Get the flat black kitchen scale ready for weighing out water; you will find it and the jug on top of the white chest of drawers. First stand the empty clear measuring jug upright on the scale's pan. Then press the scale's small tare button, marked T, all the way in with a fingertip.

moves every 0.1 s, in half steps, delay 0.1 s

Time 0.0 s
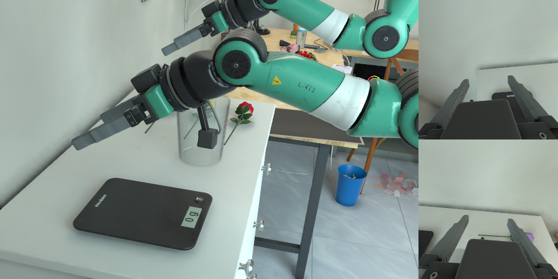C527 R481570490418553518522500598080e590551466 L460577393418554518522500598080e570551368

hold
R511498506502502502500 L506496511500504502500
R527496518501504506500 L514488530501508504494
R555496532502510509500 L530478560500518508500
R580496546504514511500 L549468588501526513495
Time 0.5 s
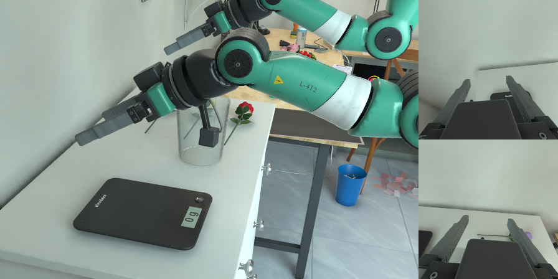C527 R485569492417551520524500597080e594552466 L462575396418552521525500597074e571552369

R589498545504516511500 L564462612501534516500
R582500538502514509500 L576462626503540517495
R556500524 L583468632501542515500
L589476633501544513495
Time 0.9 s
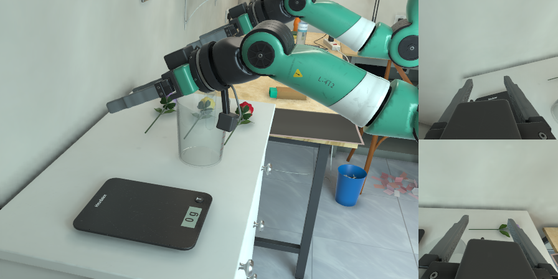C527 R497569498416547527530500595080e604554464 L471570412419546535541502591064e576553369

R511500504 L595486632500546508500
L599498631497546505495
L601508630496546501500
L604522626494546499496
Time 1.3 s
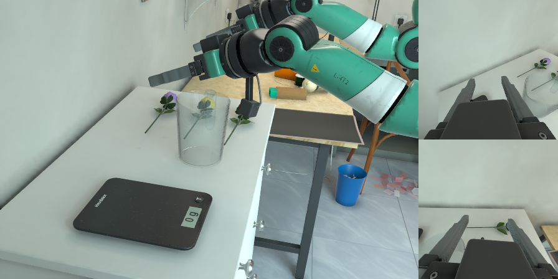C527 R499569499416547528532500595080e607555463 L486568433427543554561506579054e581554370

L605534620493548496500
R500500500 L606546616489548494496
L606554610488546491500
L605558602486544489500
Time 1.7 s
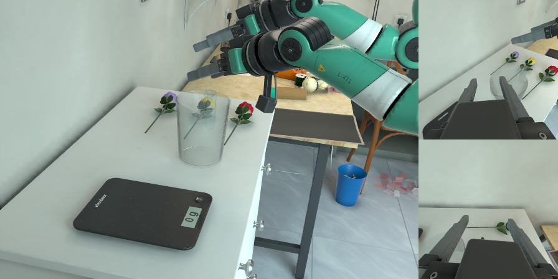C527 R499569499416547528532500595080e607555463 L504574454446548569581508558046e583554372

L593556585486538489500
L574546565488530489500
L549530541493520492500
L526518522497510495497
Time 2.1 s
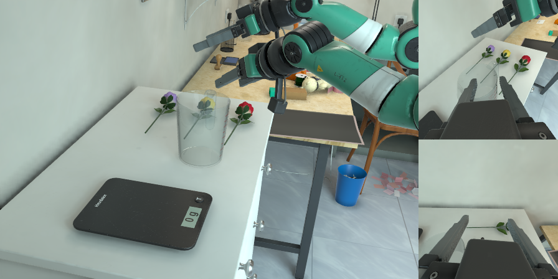C527 R499569499416547528532500595080e607555463 L516581466460554574590507544046e582553375

L511508508498504498497
hold
hold
hold
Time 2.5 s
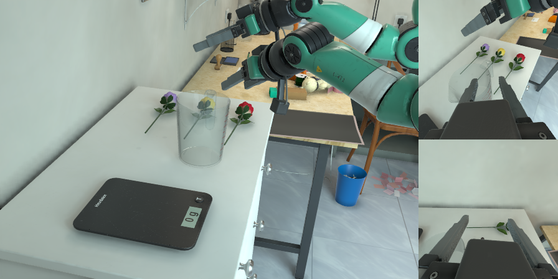C527 R499569499416547528532500595080e607555463 L518583467463556574591506541043e581553376

hold
hold
L494512507
L488528518
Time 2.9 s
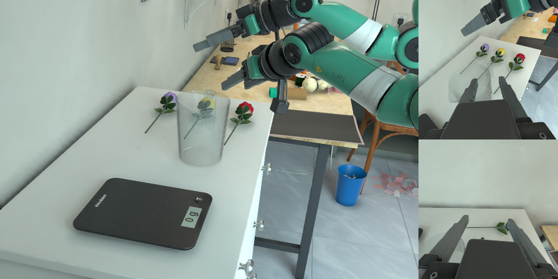C527 R499569499416547528532500595080e607555463 L518583467463556574591506541043e581553376

L478548534
L472560545500500500497
L471564551
L473560550
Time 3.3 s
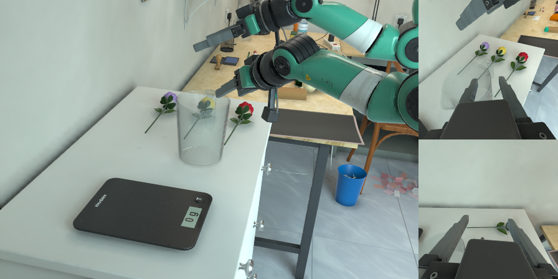C527 R499569499416547528532500595080e607555463 L515590473463556574591506541041e578552380

L479550543
L482538535
L489524522
hold
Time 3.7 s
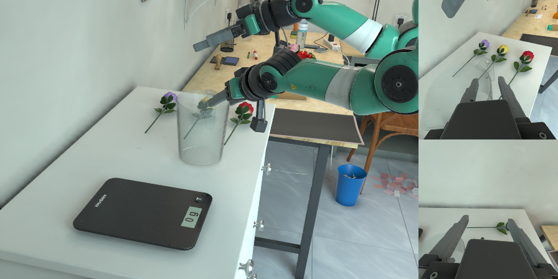C527 R499569499416547528532500595080e607555463 L511598480463556574591506541040e573548387

hold
L500502500500500502460
L500500500
hold
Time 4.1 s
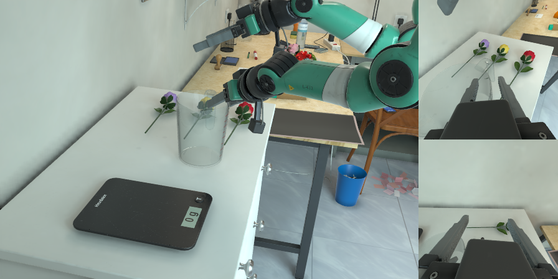C527 R499569499416547528532500595080e607555463 L511599480463556574591506541040e571547389

hold
hold
hold
hold
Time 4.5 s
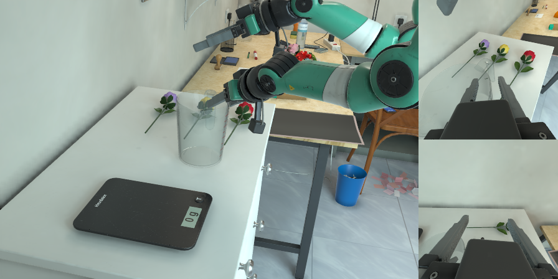C527 R499569499416547528532500595080e607555463 L511599480462555574591507541035e571547389

hold
hold
hold
hold
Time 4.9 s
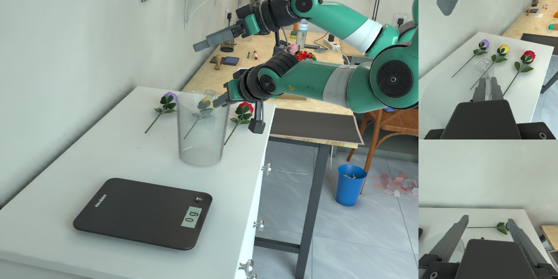C527 R499569499416547528532500595080e607555463 L511599480462556574591507541010e571547389

hold
L498484498
L495464493500498500500
L484434478500492500500
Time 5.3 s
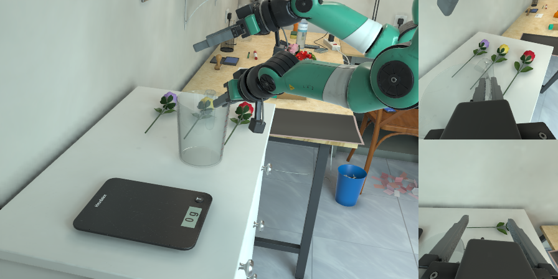C527 R499569499416547528532500595080e607555463 L511597480463556574591506541010e572548389

L472418459500486500500
L453420431500478500500
L438438407500472500500
L425462390500466502500
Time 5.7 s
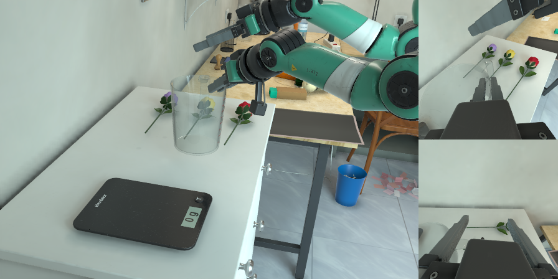C527 R499569499416547528532500595080e607555463 L506587473457556571587506548010e573549385

L421480381500462502500
L418492376500462502500
L418496374500462502500
L418498374500462502500
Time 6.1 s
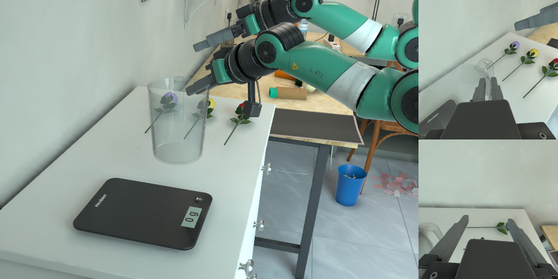C527 R499569499416547528531500595080e607555463 L494583455444556561577506564010e575551379

L420502375500462502500
L425514382500464502500
L432528394500468502500
L448536417500476500500
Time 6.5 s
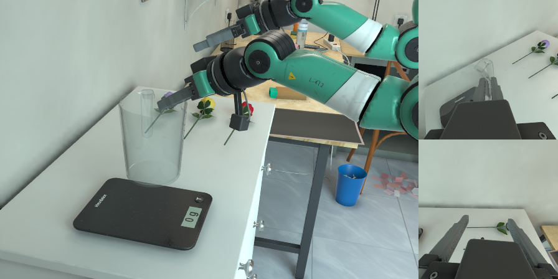C527 R499569499416547528532500595080e607555463 L482584436433556549562507578010e575552374

L465536444500482500500
L480524467
hold
hold
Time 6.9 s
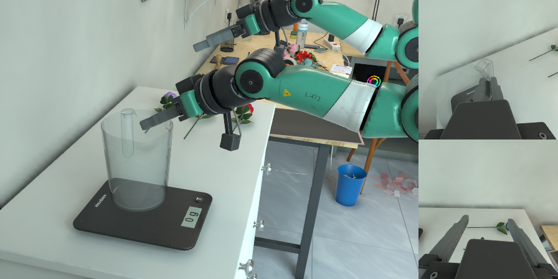C527 R499569499416547528532500595080e607555463 L476589426429556543555506583010e575552373

hold
hold
L500516500
L502528498
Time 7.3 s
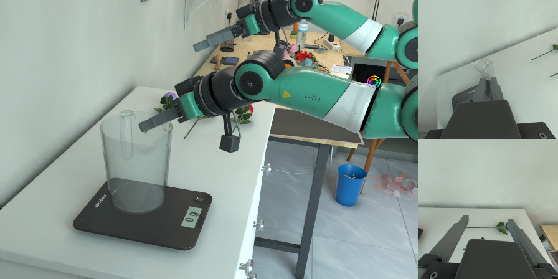C527 R499569499416547528532500595080e607555463 L476589426428556542554506584010e575552372

L502534498
L502530498498500500534
hold
hold
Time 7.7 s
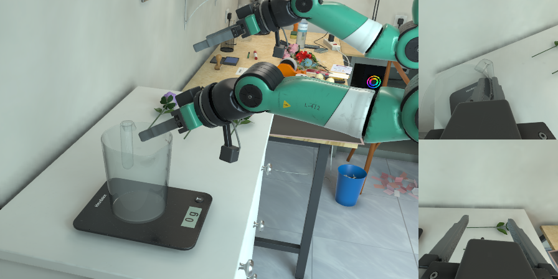C527 R499569499416547528532500595080e607555463 L476594426428556542554507584021e574552372

hold
hold
hold
hold
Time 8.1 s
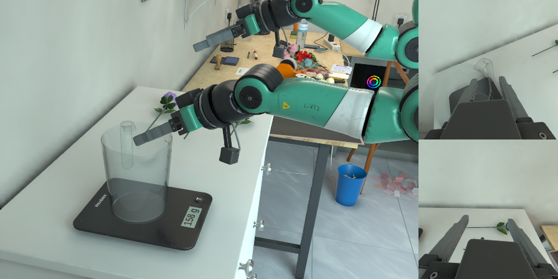C527 R499569499416547528532500595080e607555463 L476595426428556542554507584044e574552373

hold
L509482498503500505500
L519458496506498509500
L535426491509498516500
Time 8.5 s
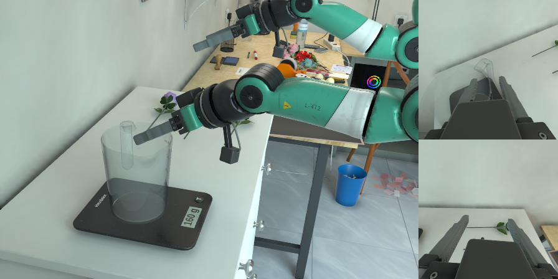C527 R499569499416547528532500595080e607555463 L477594426428555542554507584044e575552372

L549404490512498519489
L573410493514500513500
L596436500512504502474
L605498504504506489500
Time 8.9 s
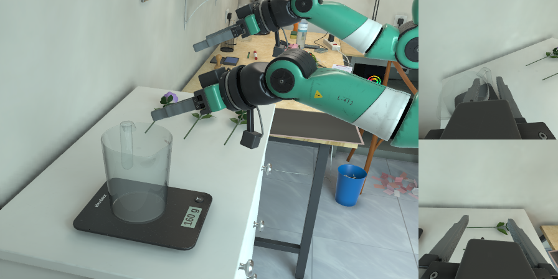C527 R499569499416547528532500595080e607555463 L487579424424546545553506584019e587555366

L600558503499508477490
L573610495494504472500
L546640487490500471500
L520648482489496475500
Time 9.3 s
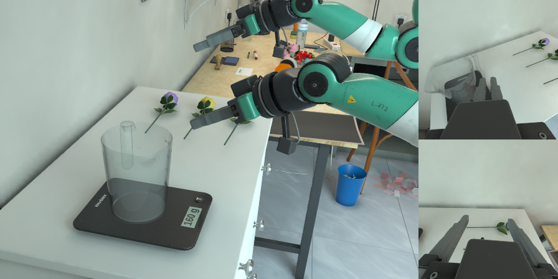C527 R499569499416547528532500595080e607555463 L499589424430555546556501583009e594555363

L507646477488494479491
L500620480489494483500
L497590483492496488500
L498552489
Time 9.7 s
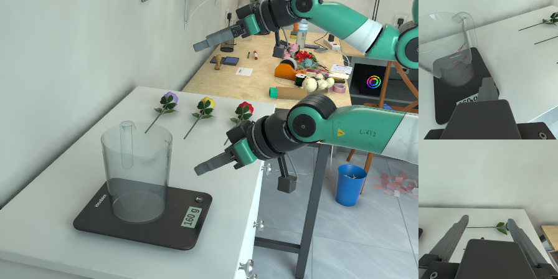C527 R499569499416547528532500595080e607555463 L501611421436565541553500585000e591555364

L499526494497498495500
hold
hold
hold
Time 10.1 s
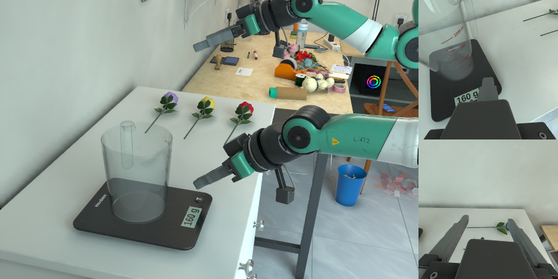C527 R499569499416547528532500595080e607555463 L501615420437567539553500585000e589555365

hold
L500512502
L500524502
L498536502
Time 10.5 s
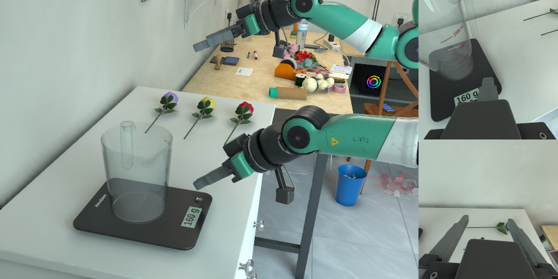C527 R499569499416547528532500595080e607555463 L501617420437567539552500585000e589555366

L498538500
L500534500
L500528498
L500518500
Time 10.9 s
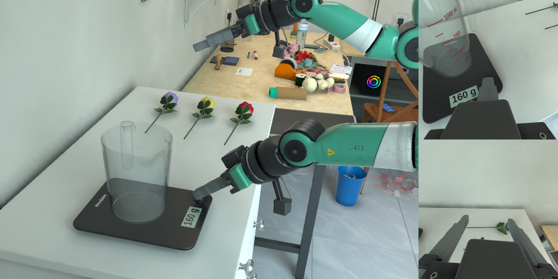C527 R499569499416547528532500595080e607555463 L500622420437567539553500585000e587555367

hold
hold
hold
hold
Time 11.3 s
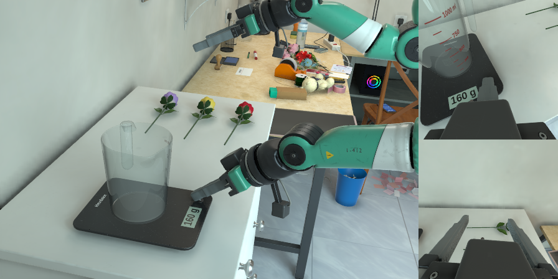C527 R499569499416547528532500595080e607555463 L500622421436566540553500585000e586555367

L507490495
L511470494498500498514
L523446487
L537430477500500500532
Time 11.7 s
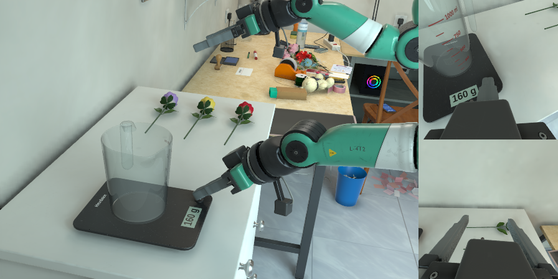C527 R499569499416547528532500595080e607555463 L501619420437567539553500585013e589555366

L556426465
L571430456500500500524
L580434451
L582438450500500500514
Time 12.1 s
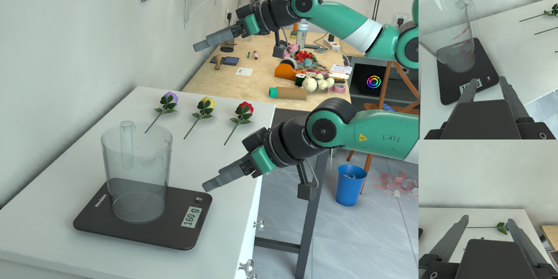C527 R499569499416547528532500595080e607555463 L509609415437567539552500585051e598555360

L571448456
L554458464
L533474478
hold
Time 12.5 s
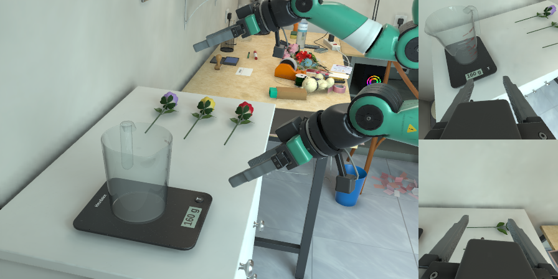C527 R499569499416547528532500595080e607555463 L520601408437567539553500585060e610552353

hold
hold
hold
hold
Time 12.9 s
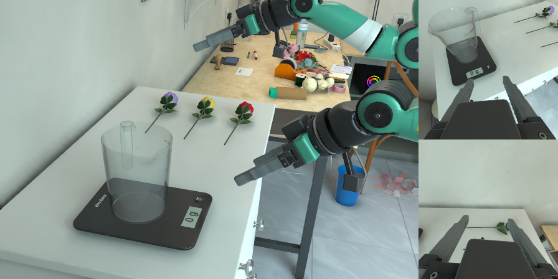C527 R499569499416547528532500595080e607555463 L522600407437567539553500585060e612551351

hold
hold
hold
hold
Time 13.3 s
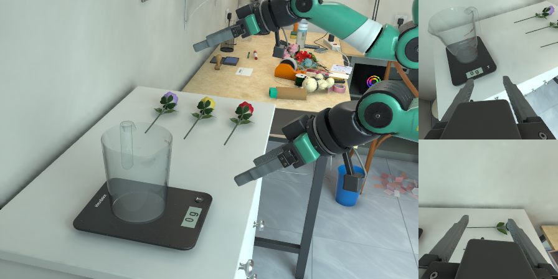C527 R499569499416547528532500595080e607555463 L522600407437567539553500585060e612551351

hold
hold
hold
hold
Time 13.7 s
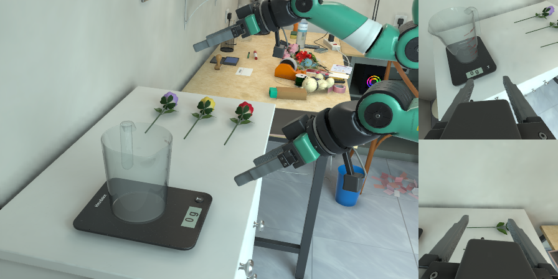C527 R499569499416547528532500595080e607555463 L522600407437567539553500585060e612551351

hold
hold
hold
hold
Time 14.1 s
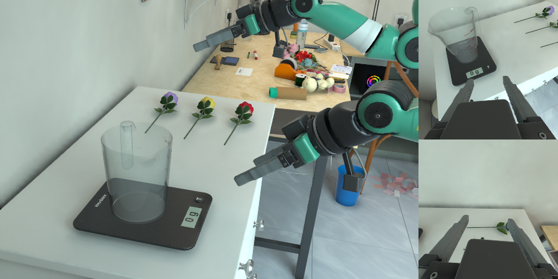C527 R499569499416547528532500595080e607555463 L522600407437567539553500585060e612551351

done
